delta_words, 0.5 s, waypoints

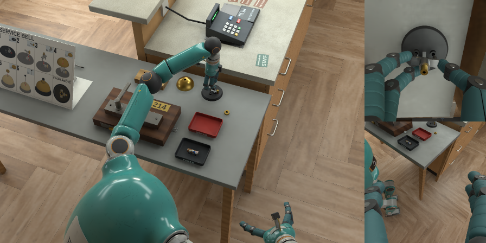R 199 1249 599, -19 56 81, 95 -11 30, 126, tips 0 -75 146, 12 74 147, -12 74 147. L 69 1459 1358, 0 100 0, 45 -1 89, 28, tips 0 28 145, 12 -28 147, -12 -6 147. Base. Camera 1520, -4 79 62, 100 5 0

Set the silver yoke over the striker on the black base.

R right 0 L down 8 tipnear 2 ccw 1 close 15t500496499i500506499m500500500 B500500500
